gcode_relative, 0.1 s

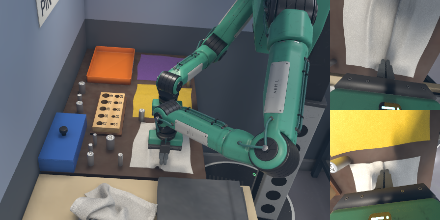R 392 186 13, 0 1 -100, -99 -17 0, 2. L 366 361 13, 0 -1 -100, -99 -17 1, 2. Base. Camera 272 1252 899, 9 -80 -60, -98 -18 8

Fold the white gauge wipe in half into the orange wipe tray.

T1 G91 G1 X0.2 Y-0.1 Z5.2 A0.0 B0.0 C0.0 S3.9
T2 G91 G1 X0.4 Y0.2 Z5.2 A0.0 B0.0 C0.0 S3.9
